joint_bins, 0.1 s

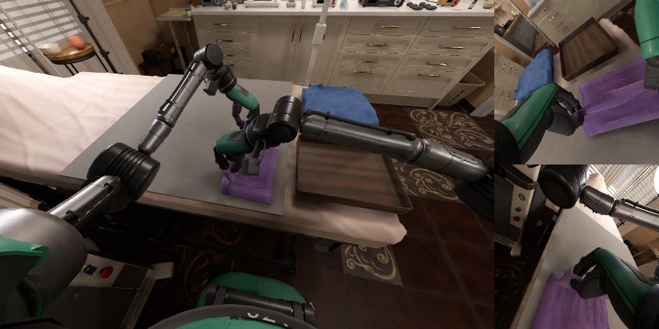R joints 83 26 -82 110 71 -55 9, 412 115 888, 2 8 -100, 25 96 8, 4, tips 15 41 122, 20 59 125, 4 61 125, -13 56 123, -28 57 109. L joints 65 18 -30 70 65 -96 -51, 596 110 888, -2 9 -100, -16 98 10, 6, tips 17 -38 123, 21 -59 125, 4 -59 124, -13 -56 122, -28 -57 109. Torso joints 207. Base. Head 10 42. Camera 154 15 1248, 61 13 -78, 17 -98 -3

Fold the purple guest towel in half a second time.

125 137 129 134 128 134 124 0 128 128 128 128 128 128 128 128 128 128 128 128 128 128 128 130 124 124 125 125 128 131 0 128 128 128 128 128 128 128 128 128 128 129 128 128 129 128 127 128 128 128 128 128
